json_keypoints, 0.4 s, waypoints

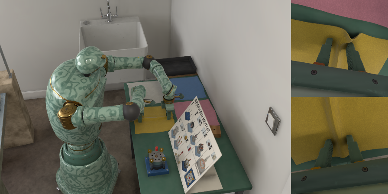R 391 80 13, 0 0 -100, 33 -94 0, 30. L 563 136 13, -1 0 -100, 32 -95 0, 30. Base. Camera 740 -1280 1335, -17 75 -63, 98 20 -2
{"right": {"points": [391.9, 79.7, 133.4, 383.3, 103.0, 13.4, 399.5, 56.1, 13.4]}, "left": {"points": [563.8, 136.3, 133.5, 570.7, 112.2, 13.5, 554.9, 159.5, 13.4]}, "base": [0.0, 0.0, 0.000]}

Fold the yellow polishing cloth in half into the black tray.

{"right": {"points": [392.6, 79.4, 130.9, 385.0, 99.9, 10.9, 399.1, 58.6, 10.9]}, "left": {"points": [563.4, 136.5, 130.3, 569.5, 115.3, 10.4, 555.7, 156.9, 10.3]}, "base": [-0.2, 0.0, 0.000]}
